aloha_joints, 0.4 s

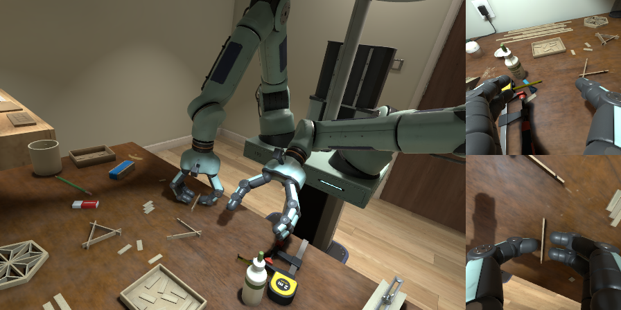R joints -38 48 -37 109 -1 38 53, 560 -146 11, 2 -4 -100, 50 -87 4, 17, tips 0 -20 159, 15 19 160, -15 19 160. L joints 25 63 58 141 75 -111 57, 580 77 95, 82 1 -57, -4 -100 -8, 120, tips 0 72 177, 15 -71 178, -15 -71 178. Torso joints 405. Camera 1031 317 472, -74 -54 -41, -63 77 12
[0.440, 1.099, 1.012, 2.461, 1.317, -1.934, 1.001, 0.79, 0.000, 0.072, 0.177, 0.015, -0.071, 0.178, -0.015, -0.071, 0.178, -0.660, 0.842, -0.648, 1.906, -0.013, 0.655, 0.926, 0.11, 0.000, -0.020, 0.159, 0.015, 0.019, 0.160, -0.015, 0.019, 0.160, 0.405]

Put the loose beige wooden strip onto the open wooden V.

[0.440, 1.099, 1.012, 2.461, 1.316, -1.933, 1.001, 0.79, 0.000, 0.071, 0.176, 0.015, -0.071, 0.178, -0.015, -0.071, 0.178, -0.653, 0.853, -0.643, 1.905, -0.006, 0.645, 0.929, 0.11, 0.000, -0.021, 0.159, 0.015, 0.020, 0.160, -0.015, 0.020, 0.160, 0.405]
